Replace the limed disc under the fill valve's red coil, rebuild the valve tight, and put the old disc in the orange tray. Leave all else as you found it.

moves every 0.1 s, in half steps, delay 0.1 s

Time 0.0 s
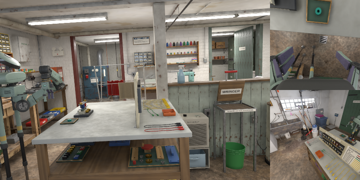C507 R320562670500600500505500400120e314537752

hold
R500494500
R500480500e500482500
R500464500e500464500
R498456500e500454500
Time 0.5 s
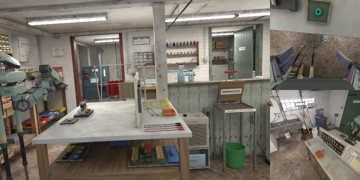C507 R320559670500600500505500400120e314536752

R500460500e500456500
R500470500e500466502
R500486500
hold
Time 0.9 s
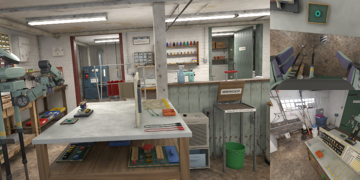C507 R320551670500600500505500400120e314527752

hold
hold
hold
R507500509500496500460
R519500524500492500460
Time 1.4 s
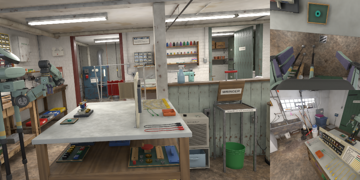C507 R320551670500600500505500400120e314527752

R536502543500488500460
R551506560500484500460e462494550
R562508572500482500460e455492555
R565504578500480500460e466506547
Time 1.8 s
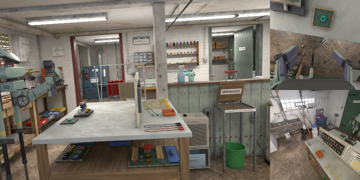C507 R327552678500600500514500401099e310527759

R567506580500480500460e464502543
R568508582502482500460e459490538
R565506580502482498464e470496528
R565504578502482498500e481508523
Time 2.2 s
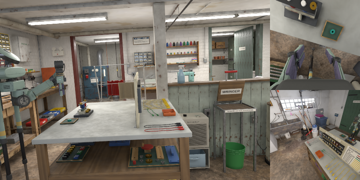C507 R342553696499600500528500404062e302527768

R563506574500482498500
R558506569500482500500
R543504551502484500500
R526502529502490498500
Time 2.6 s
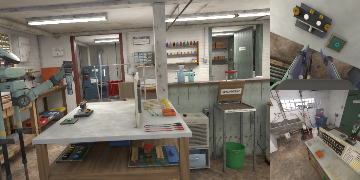C507 R355554712499600499540499409035e299530773

R512500513502494498500
hold
hold
hold
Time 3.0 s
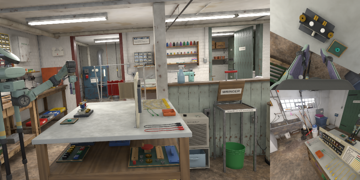C507 R358555716500600500545500411035e298530773

hold
hold
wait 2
R511506492500482500500
R526514484500460500500
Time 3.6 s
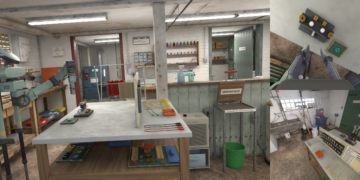C507 R358555716500600500545500411035e298530773

R546528469500444500500
R563538457500436500500
R565548457500434500500
R556552464500434498500
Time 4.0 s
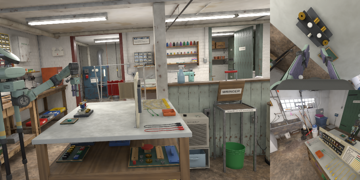C507 R367560710499600500575501434035e304528766

R535548477500440498500
R515538490500450498500
R504520497500470498500
R500506502
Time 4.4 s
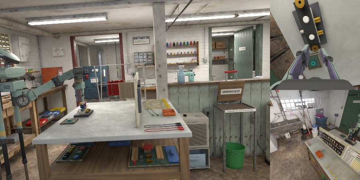C507 R375570705499600500596501471035e309530762

hold
hold
hold
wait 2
R500508498
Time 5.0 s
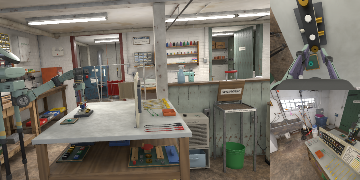C507 R375571705500600500597500476036e309530762

R500516498
R500520500
R500518502
R500512502
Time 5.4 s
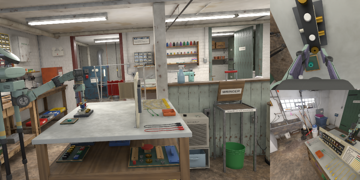C507 R375574705500600500597500476035e309531763

hold
hold
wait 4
R500500498500500500478
hold
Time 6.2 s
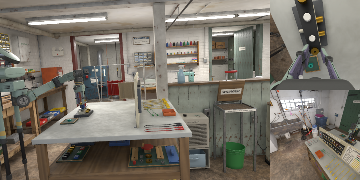C507 R375575705500600500597500476035e309532763

R498500500
hold
hold
hold
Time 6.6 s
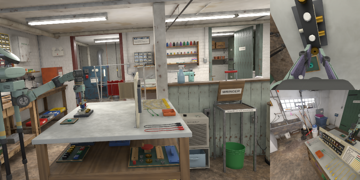C507 R375575705500600500597500476023e309532763

hold
hold
hold
hold
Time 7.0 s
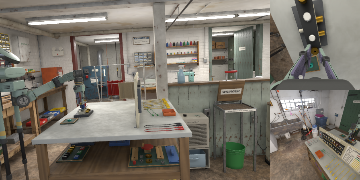C507 R375575705500600500597500476023e309532763

R498500500500494500500
R498500500500484500500
R498500500500466500500
R498500500500446500500
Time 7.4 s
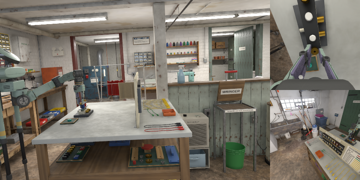C507 R375575705500600500599500483023e309531763

R498500500500424500500
R498500498500408502500e497490496
R498500498500394502500e500496498
R500500498500390500500e500500500
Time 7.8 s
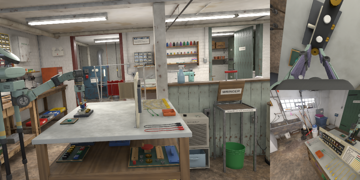C507 R375575705500600500592500539023e307529763

R500500498500390500500e500504502
R500500498500392500500
R502500498500390498500e500500500
R502500498500390498500e500502500
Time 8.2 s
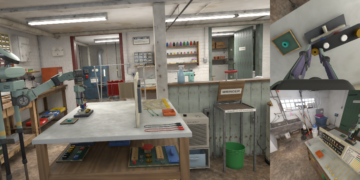C507 R375575705500600500537500593023e307528763

R502500498500392500500
R502500498500394500500e500500500
R502500498500394500500e500502502
R502500498500394500500e502506502
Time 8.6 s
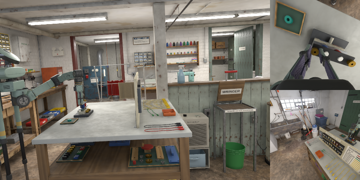C507 R375575705500600500460500592022e307528763

R502500500500392500500e502504500
R500500500500394500500
R500500500502392500500e500502500
R500500500502392500500
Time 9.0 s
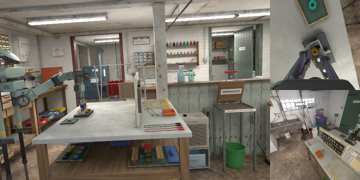C507 R375575705500600500407500537022e307528763

R500500500500392500500e495486497
R500500500500392500500
R500500500500416500500
R498500500500460500500
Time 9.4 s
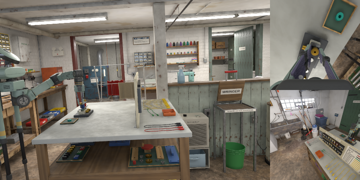C507 R375575705500600500408500461022e306525762

hold
hold
R498500500500506500510
R498500500500520500507
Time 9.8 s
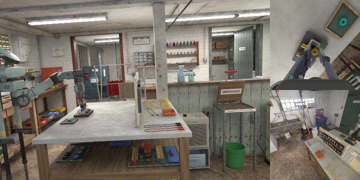C507 R375575705500600500412500452022e306524761

R498500500500558500500
R500500500500596500500
R502500500500616500500
R502500500500618500500
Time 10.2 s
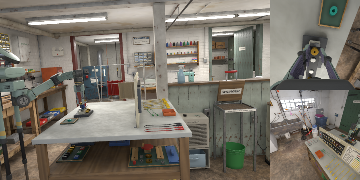C507 R375575705500600500400500500030e307527762

R500500500500620500500e515536506
R500500500500618500500
R500500500500616500500
R500500500500618500500
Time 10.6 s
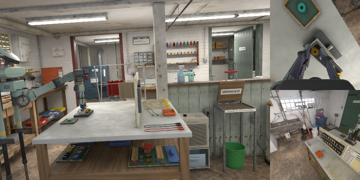C507 R375575705500600500437500577030e310534764

R500500500500618500500
R500502500500620500500e504510499
R500502500500616500500e498498500
R500500500500616500500
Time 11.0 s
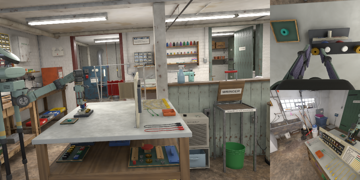C507 R375575705500600500519500598030e311538764

R500498500500618500500e498496500
R500500500500616500500e498494500
R500500500500620500500
R500500500500620500500e500502500
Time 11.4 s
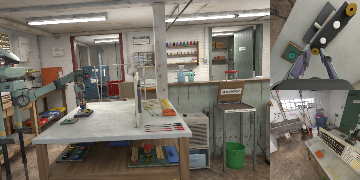C507 R375575705500600500587500548030e311537764

R500502500500618500500e496494501
R500500500500618500500
R500498500500618500500e500498500
R500500500500618500500e498494500
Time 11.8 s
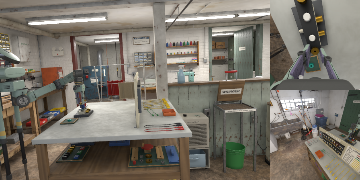C507 R375575705500600500593500463030e311538764

R498500500500616500500
R500500500500618500500e500502500
R502500500500618500500e498496500
R500500500500620500500
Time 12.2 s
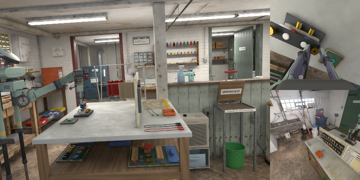C507 R375575705500600500533500405030e311538764

R500500500500620500500
R500502500500610500500
R500500500500570500500
hold
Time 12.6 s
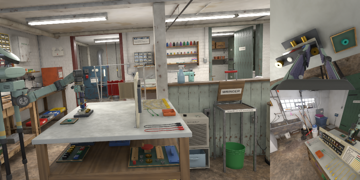C507 R375575705500600500453500412030e312541764

hold
R500500500500500500500
hold
R500500500500500500489
R500500500500498500500
R500500500500494500500
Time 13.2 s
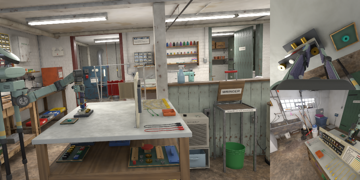C507 R375575705500600500449500414029e312541764

R500500500500486500500
R500500500500472500500
R500500500500440500500
R500500500500410500500
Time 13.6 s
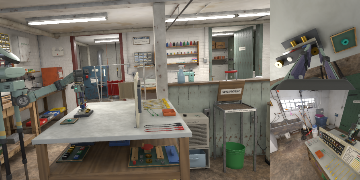C507 R375575705500600500464500407023e312541764

R500500500500396500500
R500500500500392500500e490472497
R500500500500390502500
R500500500500392500500
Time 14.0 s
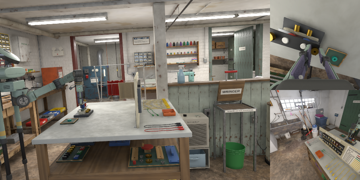C507 R375575705500600500540500408023e311536764

R498500500500392500500
R498500500500394500500
R498500498500392500500
R498500498500390500500
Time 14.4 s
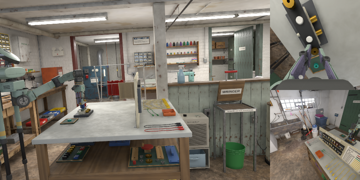C507 R375575705500600500593500464023e308531763

R498500498500390500500e500494498
R498500498500392500500
R498500498498390500500e500500500
R498500498498390500500e500504502
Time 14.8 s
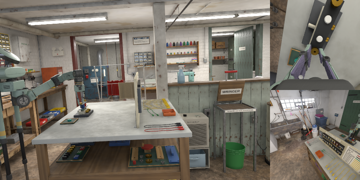C507 R375575705500600501591500542023e307528763

R498500498500390500500e500500500
R498500498500394500500e502504502
R498500498500392500500
R499500496500392500500e500500500
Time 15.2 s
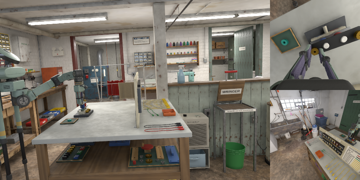C507 R375575705500600500531500595023e307528763

R499500496500394500500e502506500
R500500498500392500500e500502500
R500500498500392500500e500504502
R500500498500392500500
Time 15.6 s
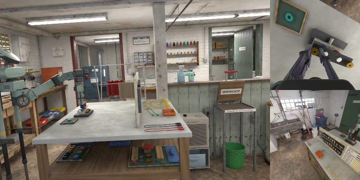C507 R375575705500600500454500589023e307528763

R500500498500392500500e502506502
R500500498500390500500
R500500498500392500500e496496501
R500500498500394498500e502506502
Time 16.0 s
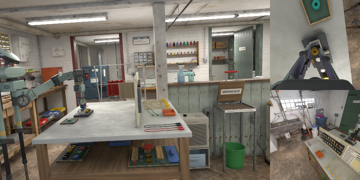C507 R375575705500600500404500528023e307528763

R500500498500390500500
R500500498500398500500
R500500500500436500500
R500500500500478500500
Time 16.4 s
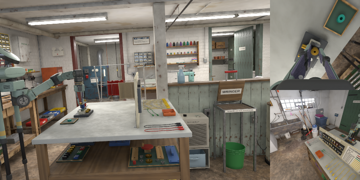C507 R375575705500600500410500456023e307526762

hold
hold
R500500500500506500510
R500500500500518500507
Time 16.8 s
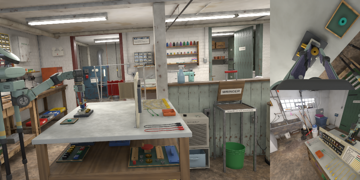C507 R375575705500600500412500452023e306525762

R500500500500556500500e509522505
R500500500500596500500
R502500500500614500500
R502500500500616500500
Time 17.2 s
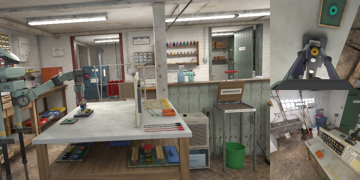C507 R375575705500600500400500500030e308529763

R500500500500620500500
R500500500500620500500
R500500498500618500500
R500502498500616500500
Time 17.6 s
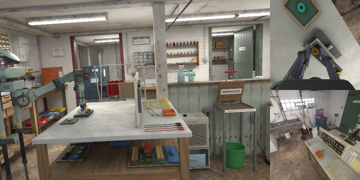C507 R375575705500600500436500577030e310535764

R500502500500618500500e504510501
R500500502500618500500e500500500
R498498500500618500500
R500500500500616500500e498496500
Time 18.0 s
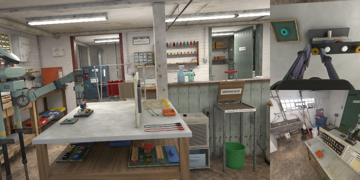C507 R375575705500600500518500598030e311537764

R500502500500620500500
R500500502500620500500
R500500500500618500500e500496498
R502500500500616500500
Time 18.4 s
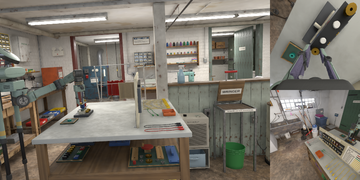C507 R375575705500600500588500548030e312539764

R500498500500616500500e502504500
R500500500500618500500e496492501
R500500500500616500500
R498500500500618500500
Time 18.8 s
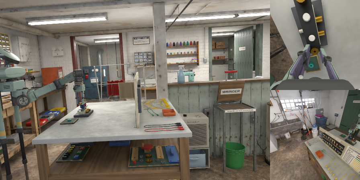C507 R375575705500600500593500464030e311537764

R500502500500620500500e500498500
R502502500500616500500e494488501
R500498500500616500500
R500500500500620500500e498496500
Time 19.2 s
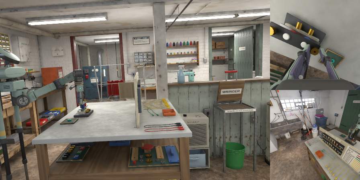C507 R375575705500600500532500405030e311537764

R500500500500618500500
R498498500500610500500
R500500500500568500500
R502502500500524500500
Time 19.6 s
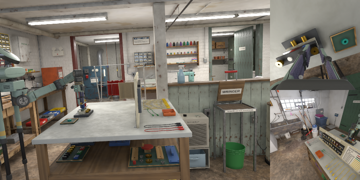C507 R375575705500600500453500412030e312539764

hold
hold
R500500500500498500489
R500500500500494500500
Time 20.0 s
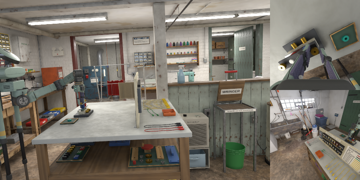C507 R375575705500600500449500414030e312540764

R500500500500486500500e494488501
R500500500500472500500
R500500500500440500500
R500500500500408500500
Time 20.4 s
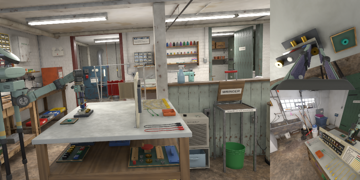C507 R375575705500600500464500407023e311538764

R500500500500396500495
R500500500500390500500
R500500500500392500500
R498500500500392500500
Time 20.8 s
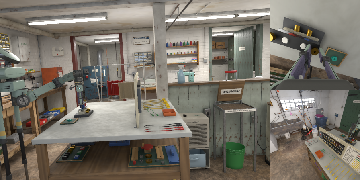C507 R375575705500600500539500408023e309533764

R498500500500390500500
R498500500500390500500
R498500498500392502500e498494498
R498500498500392502500
